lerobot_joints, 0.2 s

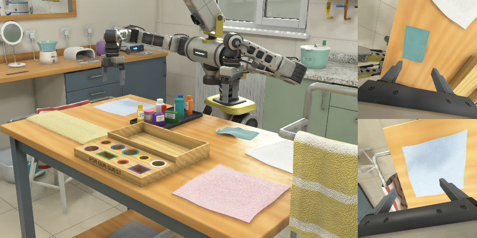R joints 104 35 -95 86 -79 94 -146, 493 -162 111, 0 0 -100, -31 95 0, 110. L joints -65 82 92 115 99 -115 -45, 282 451 146, 0 0 -100, 90 44 0, 75. Torso joints 333. Base. Camera 1258 1648 553, -50 -81 -31, -85 53 1
{"right_j1.pos": 103.9, "right_j2.pos": 34.8, "right_j3.pos": -94.7, "right_j4.pos": 86.4, "right_j5.pos": -78.9, "right_j6.pos": 93.8, "right_j7.pos": -146.3, "right_grip.pos": 100, "left_j1.pos": -65.0, "left_j2.pos": 82.1, "left_j3.pos": 91.8, "left_j4.pos": 115.4, "left_j5.pos": 99.0, "left_j6.pos": -115.1, "left_j7.pos": -44.7, "left_grip.pos": 68, "t1.pos": 332.8, "forward.pos": 0.0, "left.pos": 0.0, "turn_left.pos": 0.0}

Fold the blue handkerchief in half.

{"right_j1.pos": 102.7, "right_j2.pos": 35.0, "right_j3.pos": -95.1, "right_j4.pos": 86.9, "right_j5.pos": -79.7, "right_j6.pos": 92.7, "right_j7.pos": -146.1, "right_grip.pos": 89, "left_j1.pos": -65.0, "left_j2.pos": 82.2, "left_j3.pos": 91.8, "left_j4.pos": 115.4, "left_j5.pos": 99.0, "left_j6.pos": -115.1, "left_j7.pos": -44.7, "left_grip.pos": 68, "t1.pos": 332.8, "forward.pos": -0.2, "left.pos": 0.0, "turn_left.pos": 0.0}
